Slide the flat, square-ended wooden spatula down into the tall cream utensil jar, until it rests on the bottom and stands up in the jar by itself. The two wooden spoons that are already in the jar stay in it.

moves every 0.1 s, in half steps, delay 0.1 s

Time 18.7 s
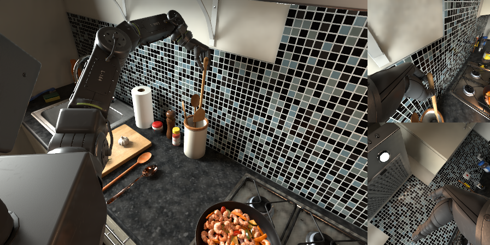C536 R575573258503485599600496496081t513490603i518589604m503590605r489590602l476588586e503637199 L522580446519586453407500463001t513469605i513449607m506463555r492465550l482466546e450550399

L492544494504500498500
L493566493505500496500
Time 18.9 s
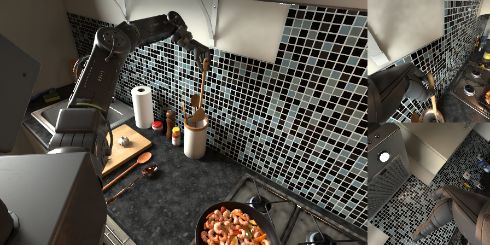C536 R576573258503485599600496497081t513490603i518589604m503590605r489590602l476588586e503637199 L522582446519586453407500463001t513469605i513449607m506463555r492465550l482466546e450550399

L493578493505500496500
L494592494
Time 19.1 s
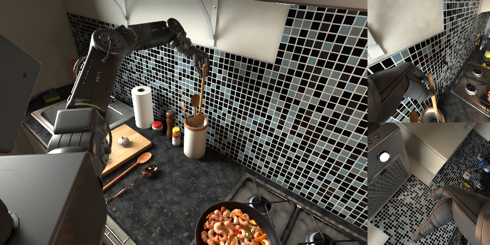C536 R575573258503485599600496497081t513490603i518589604m503590605r489590602l476588586e503637199 L521588446520587454407502463001t513469605i513449607m506463555r492465550l482466546e447551399

L495600497t500491498
L498608496
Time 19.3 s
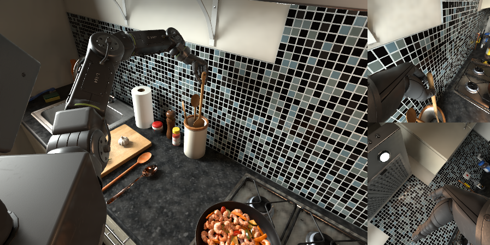C536 R575573258503485599600496497081t513490603i518589604m503590605r489590602l476588586e503637199 L521597446521587455407503463001t513469605i514449607m506463555r492465550l482466546e444554400

L498610496t501490497
L498606496t501491497
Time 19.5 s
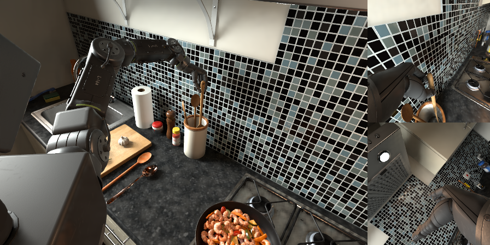C536 R575573258503485599600496497081t513490603i518589604m503590605r489590602l476588586e503637199 L521606446521587455407503463001t512469605i514449607m506463555r492465550l482466546e444557401

L498596496t501489496l500500499
L496584495t501488496i501511497l500499499
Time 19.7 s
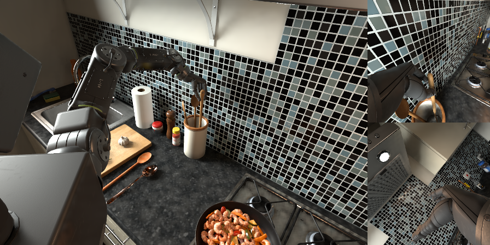C536 R576573258503485599600496497081t513490603i518589604m503590605r489590602l476588586e503637199 L521616446521587455407503463001t512469605i513449607m506463556r492465550l482466546e444562403

L495574497503500499500t501490497i501510497m500500499r500500499
L498562496t502491497
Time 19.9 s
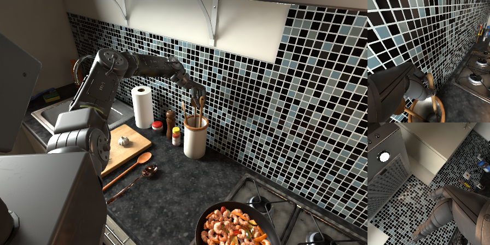C536 R575573258503485599600496497081t513490603i518589604m503590605r489590602l476588586e503637199 L521623446521587455407503463000t511468604i513448607m506463555r492465549l482466545e444566404

L498552496i501509498m499500500
L498540496r500500501
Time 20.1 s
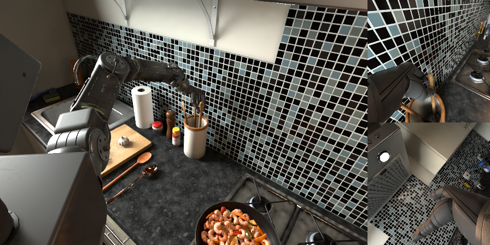C536 R575573258503485599600496496081t513490603i518589604m503590605r489590602l476588586e503637199 L521629446521587456407503463000t511469605i513449607m506462555r492465549l482465545e444569404

L497528498500500500500
L497514498
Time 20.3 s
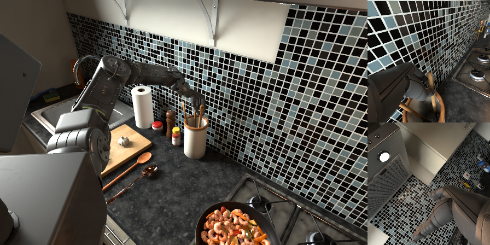C536 R575573258503485599600496496081t513490603i518589604m503590605r489590602l476588586e503637199 L521633446521587456407504463000t512468604i513448607m505463555r492465549l482465545e445571405

hold
L496502495i502511497
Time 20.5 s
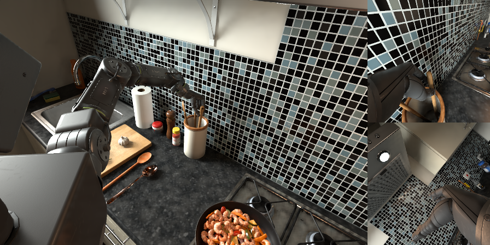C536 R575573258503485599600496496081t513490603i518589604m503590605r489590602l476588586e503637199 L521634446521587456407503463000t512468604i513448607m505463555r492465550l482465545e445573405

Lt501491497i502512496
Lt501490497i502514496m501500499r500500499
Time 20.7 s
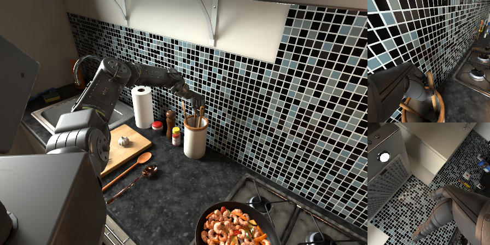C536 R575573257503485599600496496081t513490603i518589604m503590605r489590602l476588586e503637199 L521634446521587456407504463000t512468604i513448607m505463555r492465550l482465545e445573405

Lt501488496i502514495r500499498l500500499
Lt500494498i501507498m500500499r500500499
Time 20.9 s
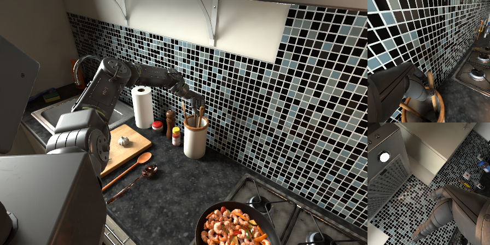C536 R575573258503485599600496496081t513490603i518589604m503590605r489590602l476588586e503637199 L521634446521587456407504463000t513468604i513449607m505462555r492465549l482465545e445573405

L499500494t500499500i500499500m499500501r500500501l500500501
L500500493t500501500l500500501
L501500491t500502500i500499500
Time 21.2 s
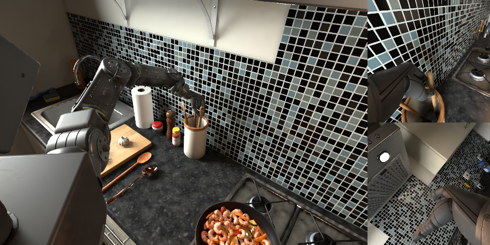C536 R575573258503485599600496496081t513490603i518589604m503590605r489590602l476588586e503637199 L521634446521587456407504463001t513468604i513448607m505462555r492465549l482465544e445573405

L498490496t500502500i500498500
L493474503t500503500i500497500
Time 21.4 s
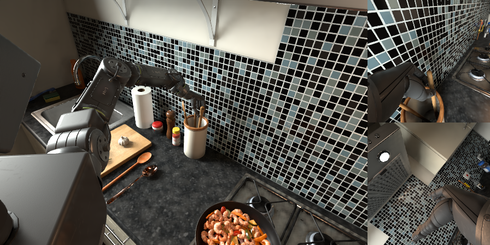C536 R575573258503485599600496496081t513490603i518589604m503590605r489590602l476588586e503637199 L521634445521587456407503463002t512470605i513447607m505462556r492465550l481465545e445573405

L488454507t500508500i499493499m500500502r500500502l501501502
L482438509t500513500i499490499r500502503
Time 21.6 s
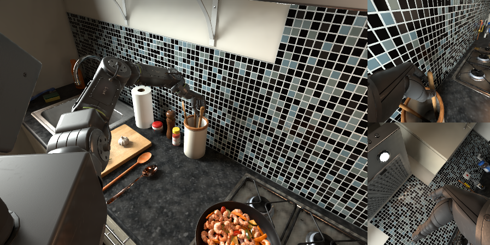C536 R576573258503485599600496496081t513490603i518589604m503590605r489590602l476588586e503637199 L521633446521587456407503463004t512471605i513445607m505462556r492465550l481465545e445572405

L474426507t500517500i499487499l500500502
L463418502t500519500i500485499m500500502r500501503l500500502
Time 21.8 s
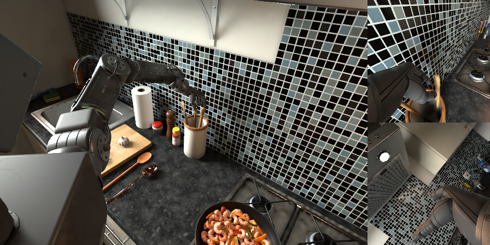C536 R575573258503485599600496496081t513490603i518589604m503590605r489590602l476588586e503637199 L520628447521587456407503463012t512477605i513441606m505463557r492465551l482466546e444569404

L453414488t500515500i500488499
L440412472m501501504
